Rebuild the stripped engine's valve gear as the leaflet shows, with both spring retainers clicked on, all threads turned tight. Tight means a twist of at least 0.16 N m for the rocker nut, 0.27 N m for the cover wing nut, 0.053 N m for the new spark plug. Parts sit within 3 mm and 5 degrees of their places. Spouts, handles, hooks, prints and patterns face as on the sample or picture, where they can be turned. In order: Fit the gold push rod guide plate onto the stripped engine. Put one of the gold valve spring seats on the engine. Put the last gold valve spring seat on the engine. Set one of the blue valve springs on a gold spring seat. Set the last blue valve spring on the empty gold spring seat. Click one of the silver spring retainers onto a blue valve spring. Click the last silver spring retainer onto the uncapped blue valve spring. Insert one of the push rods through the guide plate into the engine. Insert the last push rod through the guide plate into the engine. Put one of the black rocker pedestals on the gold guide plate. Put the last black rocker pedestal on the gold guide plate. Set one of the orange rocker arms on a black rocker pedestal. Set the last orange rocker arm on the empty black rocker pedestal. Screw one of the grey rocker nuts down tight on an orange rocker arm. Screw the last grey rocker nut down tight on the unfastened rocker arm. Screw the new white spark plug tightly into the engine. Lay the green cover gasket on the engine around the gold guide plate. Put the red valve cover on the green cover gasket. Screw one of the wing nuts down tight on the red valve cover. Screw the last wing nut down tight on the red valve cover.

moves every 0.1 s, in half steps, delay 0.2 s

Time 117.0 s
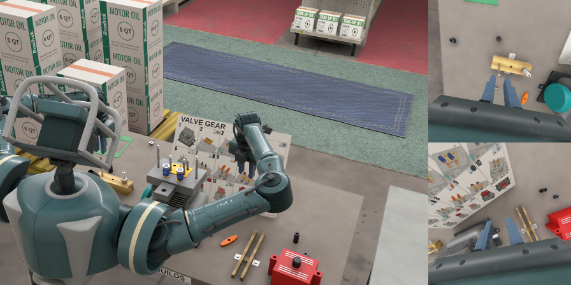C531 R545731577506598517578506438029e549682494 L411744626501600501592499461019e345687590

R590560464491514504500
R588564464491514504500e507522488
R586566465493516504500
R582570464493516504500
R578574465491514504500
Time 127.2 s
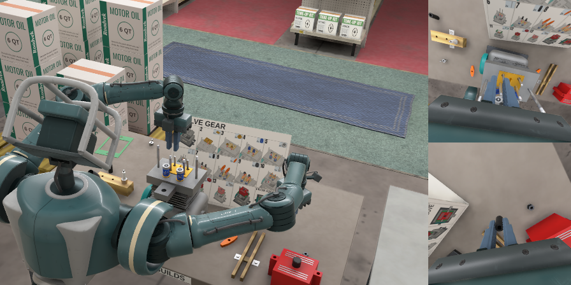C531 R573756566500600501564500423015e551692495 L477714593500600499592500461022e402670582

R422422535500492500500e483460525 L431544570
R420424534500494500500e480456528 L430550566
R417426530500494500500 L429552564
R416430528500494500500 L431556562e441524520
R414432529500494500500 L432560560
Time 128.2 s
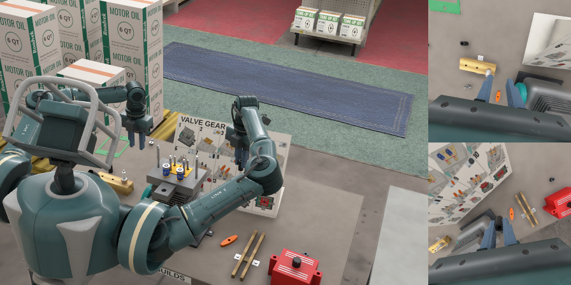C531 R529717582500600501574501432015e540673509 L441740627501600500592499461029e372685594

R400450504500494500500e462462523 L435566553
R397460492 L434568551
R399470483500496502500 L435566547
R413486474500496502500 L444558540
R428502468499496502500 L457548533
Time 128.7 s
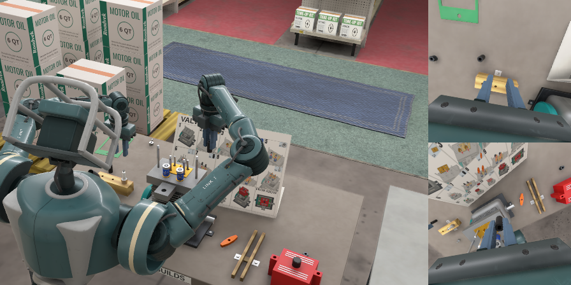C531 R503704582501600501577500436015e531664514 L424758641501600500592499461029e364694595

R454512470498496500500 L469534524
R474518477 L479522515
R489514488 L490510509
R497510497500500502500 L497504503
R500504500
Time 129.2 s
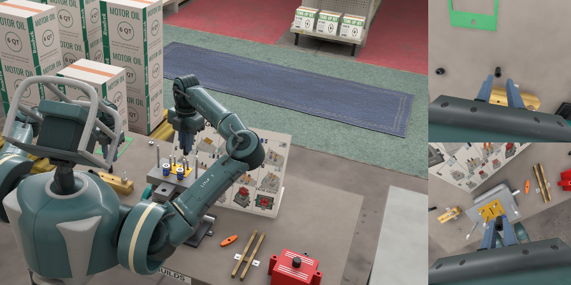C531 R489706576500600501579500438015e531664514 L414768648501600500592500461029e362699595

L500500500
hold
hold
L500500500
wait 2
R500510500 L500512500
R500518498498500499500e500500500 L500526498502500500500e502504500
R500522500 L500538498
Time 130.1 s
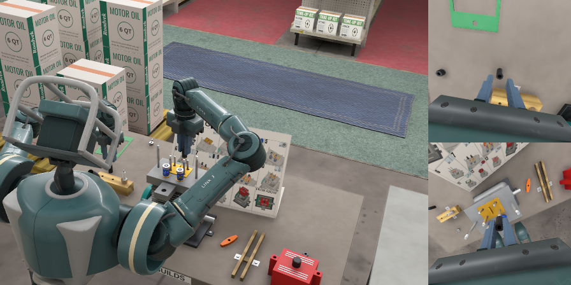C531 R489707575499600501579501438015e531664514 L414768648501600501592500461029e362700596

R498520500 L500538498
R500532500 L500534500
R502544500 L502526500
R500550500 L502514500
R500548500
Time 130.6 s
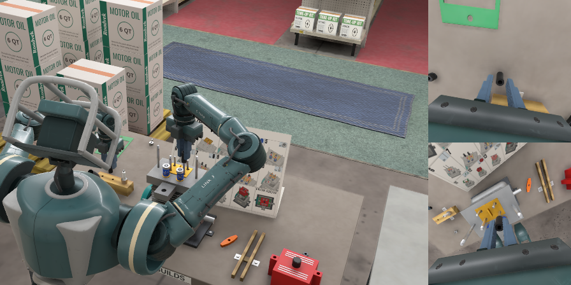C531 R489714575500600500579500438015e532666515 L414777648501600501592500461029e363703596

R500538500
R500524500
R500512500
hold
hold
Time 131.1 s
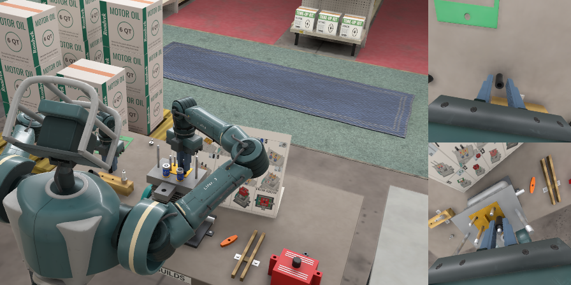C531 R489724575500600500579500438015e534670516 L414778648501600501592500461029e363704596

hold
hold
L500502502
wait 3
R500502500500500500510 L502500500500500500471
R500502500500500500509
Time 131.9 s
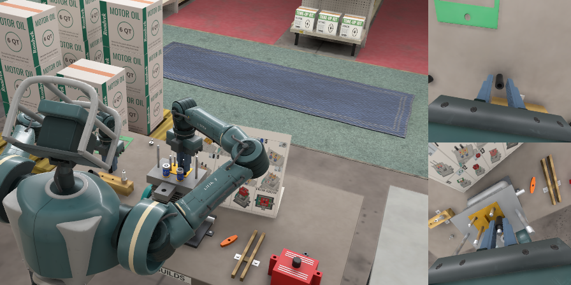C531 R489724575500600500578500438015e534670516 L414778648501600501592500461029e363704596

hold
R500500500
hold
hold
hold
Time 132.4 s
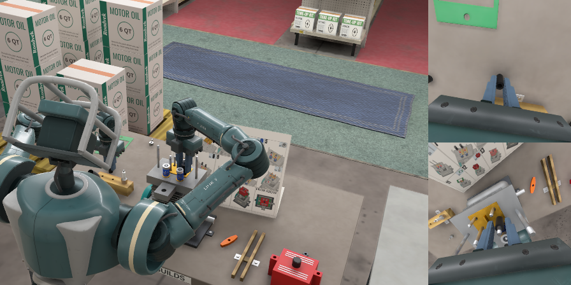C531 R489724576500600500578500438024e534670516 L414778648501600501592500461015e363704596

hold
R500486500e497488495 L500484500
R500470500 L502468500
R502444501500500502500 L517442492
R509428502499502502500 L531426482
R524418505497504503500 L547414474e518452500
R536422504497506503500 L558412467
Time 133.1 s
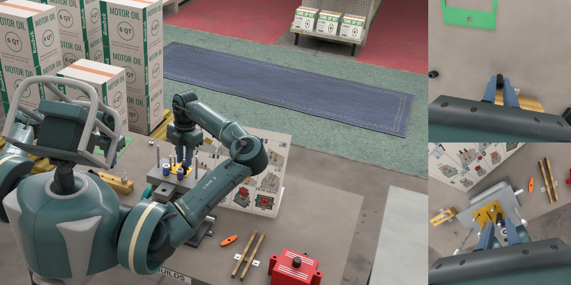C531 R490714576499600500578501438024e532666514 L418768646501600502592500461015e363699596

R550438502497506505500 L563414462
R558460500497504503508 L564416460
R563486497497504503500e514502482 L564418460
R566508492497504503500e522510478 L566420457
R569534485497506503500e531524474 L567422453
